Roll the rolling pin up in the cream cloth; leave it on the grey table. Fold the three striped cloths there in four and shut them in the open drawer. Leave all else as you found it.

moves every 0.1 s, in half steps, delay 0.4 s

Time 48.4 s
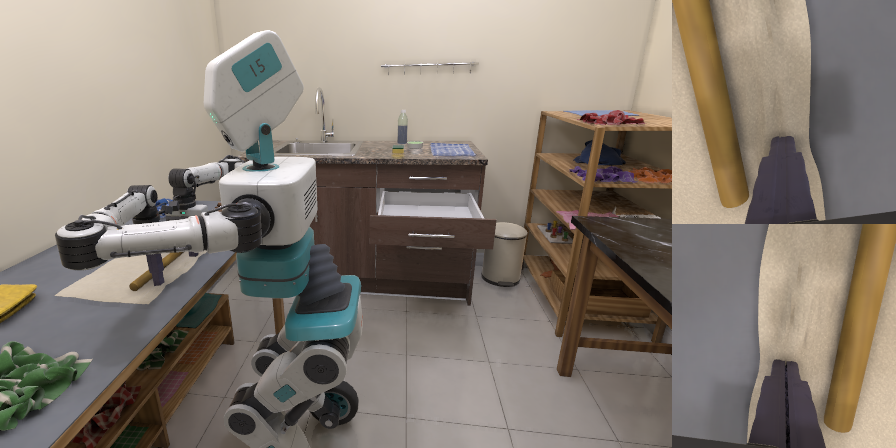C521 R375641559500600500401500516000e396583630 L367641509500600500599500484000e371577434

R496488499 L496486502
R496490499 L497488500
R497492500 L497492500
R499494502
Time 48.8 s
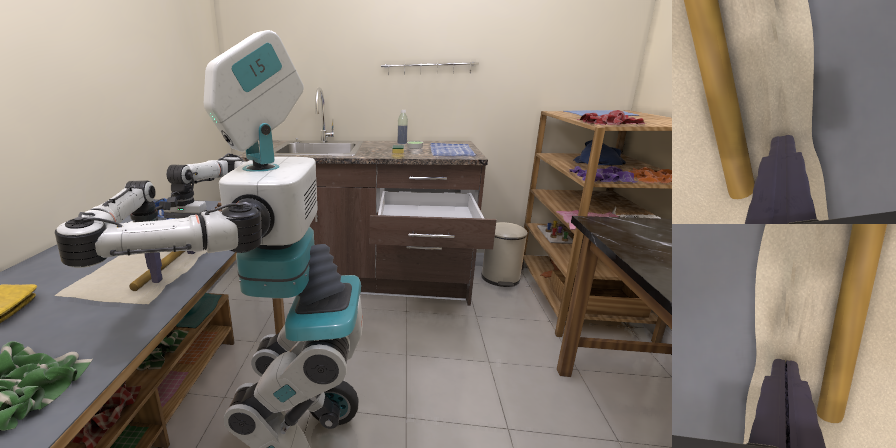C521 R374638559500600500401500516000e396581630 L366638510500600500599500484000e371575435

hold
hold
hold
R502502501500494500500 L500500497500494500500
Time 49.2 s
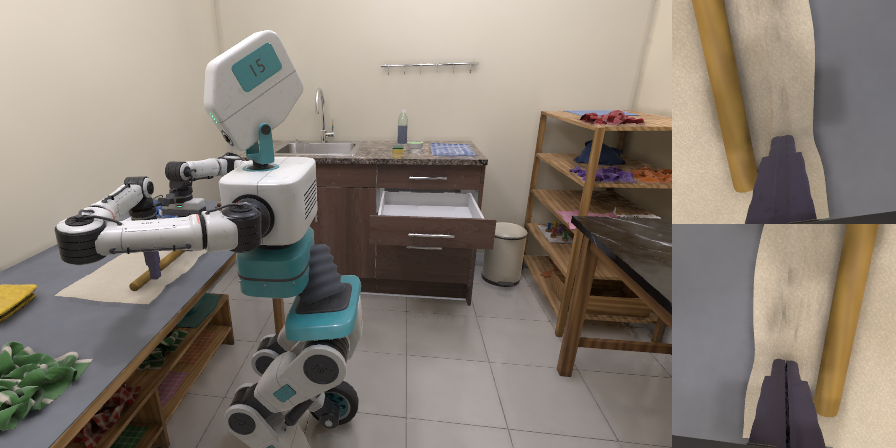C521 R373636559500600500401500516000e396580629 L365635510500600500599500484000e371574435

R502502504500486500508 L501500496500486500510
R502502504500482500500 L502500494500482500508
R503500505500480500510 L502502491498480499510
R505500507500476500500 L502502491498476499500
